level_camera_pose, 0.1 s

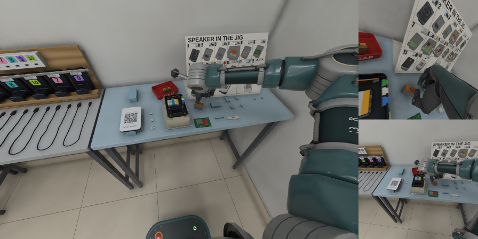R 102 436 489, 1 100 4, 49 -4 87, 4, tips 18 33 107, 18 60 108, 6 44 74, -10 40 66, -22 39 59. Base. Camera 497, 0 77 64, 100 0 0
R525609372501600504549496587004t500500500i500500500m500500500r500500500l500500500 B500500500

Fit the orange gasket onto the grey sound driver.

R525610372501600504550496587002t500501499i500497499r500500499
